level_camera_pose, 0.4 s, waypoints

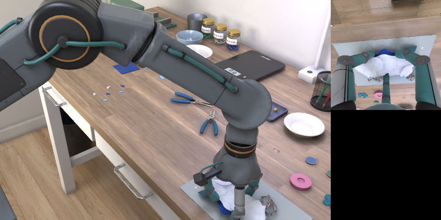R 138 594 516, 0 100 0, -3 0 100, 66, tips 0 -38 146, 30 15 146, -43 26 147. Camera 621, 0 57 82, 100 0 0
R535649379500600500497500600066t500500500i500500500m500500500

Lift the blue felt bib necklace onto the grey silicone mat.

R535650379500600500497500600051t500503499i498500500m506494500
